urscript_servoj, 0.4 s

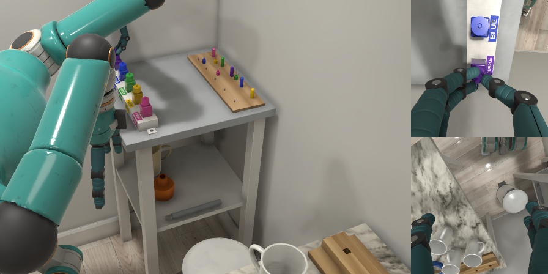R joints 134 81 -58 126 130 -106 -6, 331 -184 241, 0 0 -100, 0 100 0, 126, tips 0 -75 146, 12 74 147, -12 74 147. L joints 143 40 97 118 -113 -77 -101, 223 564 103, 0 -1 -100, -91 -41 0, 1, tips 0 10 145, 12 -8 147, -12 -9 147. Torso joints 361. Base. Camera 504 -875 847, 1 80 -60, 100 0 2
servoj([2.3447, 1.4172, -1.0053, 2.2045, 2.2761, -1.8480, -0.0968]) # right
rq_move(0) # right
set_thumb([0.000, -0.075, 0.146]) # right
set_index([0.012, 0.074, 0.147]) # right
set_middle([-0.012, 0.074, 0.147]) # right
servoj([2.4910, 0.7024, 1.6966, 2.0667, -1.9790, -1.3443, -1.7629]) # left
rq_move(252) # left
set_thumb([0.000, 0.010, 0.145]) # left
set_index([0.012, -0.008, 0.147]) # left
set_middle([-0.012, -0.009, 0.147]) # left
set_torso([0.361])
set_base([0.000, 0.000, 0.0000])

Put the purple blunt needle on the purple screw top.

servoj([2.3451, 1.4157, -1.0057, 2.2038, 2.2758, -1.8482, -0.0960]) # right
servoj([2.4855, 0.7067, 1.7073, 2.0681, -1.9700, -1.3371, -1.7663]) # left
rq_move(255) # left
set_thumb([0.000, 0.005, 0.143]) # left
set_index([0.012, -0.004, 0.144]) # left
set_middle([-0.012, -0.004, 0.145]) # left
set_base([0.000, 0.000, 0.0002])
